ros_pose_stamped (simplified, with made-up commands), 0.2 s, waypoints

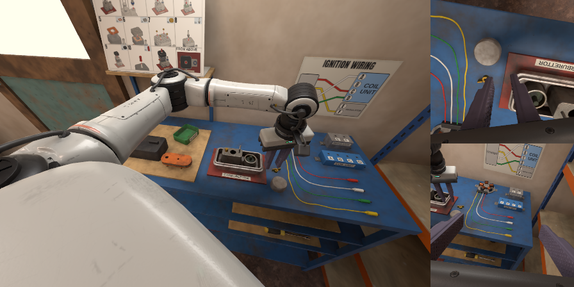R 382 -254 358, 73 47 -50, 57 -82 5, 128. L 513 129 92, 15 4 -99, -74 66 -9, 28. Base. Head 42 43. Camera 132 56 499, 54 49 -68, 67 -74 0
right_pose: {position: {x: 0.3818, y: -0.2541, z: 0.3579}, orientation: {x: -0.823, y: -0.268, z: -0.485, w: 0.129}}
right_gripper: {position: 0.1280}
left_pose: {position: {x: 0.5133, y: 0.1291, z: 0.0921}, orientation: {x: -0.411, y: 0.908, z: -0.011, w: 0.079}}
left_gripper: {position: 0.0283}
base: {forward: 0.0000, left: 0.0000, turn_left: 0.000}
head: {pan: 0.734, tilt: 0.749}

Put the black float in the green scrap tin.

right_pose: {position: {x: 0.3813, y: -0.2550, z: 0.3580}, orientation: {x: -0.823, y: -0.268, z: -0.485, w: 0.128}}
left_pose: {position: {x: 0.5136, y: 0.1713, z: 0.1024}, orientation: {x: -0.284, y: 0.951, z: -0.001, w: 0.122}}
base: {forward: 0.0001, left: -0.0001, turn_left: 0.000}
